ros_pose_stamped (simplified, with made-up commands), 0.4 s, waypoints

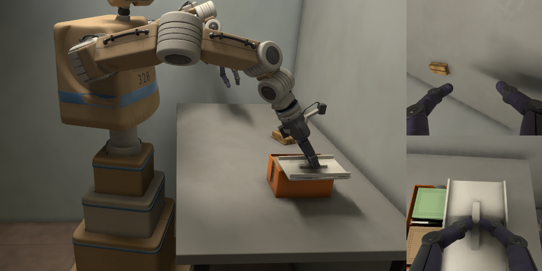R 617 -290 128, 50 11 -86, 21 -98 0, 7, tips 0 -10 146, 0 14 146. L 375 308 175, 42 -17 -89, -46 81 -37, 66, tips 0 42 146, 0 -41 147. Base. Camera 426 -1147 533, -11 92 -38, 99 13 3
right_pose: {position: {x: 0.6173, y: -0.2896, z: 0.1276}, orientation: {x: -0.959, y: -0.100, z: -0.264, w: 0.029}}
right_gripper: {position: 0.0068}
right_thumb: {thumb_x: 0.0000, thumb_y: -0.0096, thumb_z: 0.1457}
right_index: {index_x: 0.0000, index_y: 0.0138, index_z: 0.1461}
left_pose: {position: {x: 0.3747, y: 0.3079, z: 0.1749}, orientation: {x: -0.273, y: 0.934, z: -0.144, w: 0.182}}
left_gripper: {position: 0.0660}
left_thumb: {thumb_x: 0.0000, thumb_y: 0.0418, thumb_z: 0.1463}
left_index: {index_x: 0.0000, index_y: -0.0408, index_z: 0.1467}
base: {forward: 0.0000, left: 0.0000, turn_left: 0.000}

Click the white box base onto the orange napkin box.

right_pose: {position: {x: 0.6112, y: -0.2595, z: 0.1276}, orientation: {x: -0.960, y: -0.101, z: -0.259, w: 0.028}}
right_gripper: {position: 0.0000}
right_thumb: {thumb_x: 0.0000, thumb_y: 0.0051, thumb_z: 0.1388}
right_index: {index_x: 0.0000, index_y: -0.0084, index_z: 0.1356}
left_pose: {position: {x: 0.3748, y: 0.3080, z: 0.1749}, orientation: {x: -0.273, y: 0.934, z: -0.144, w: 0.183}}
left_gripper: {position: 0.0661}
left_thumb: {thumb_x: 0.0000, thumb_y: 0.0411, thumb_z: 0.1463}
left_index: {index_x: 0.0000, index_y: -0.0411, index_z: 0.1468}
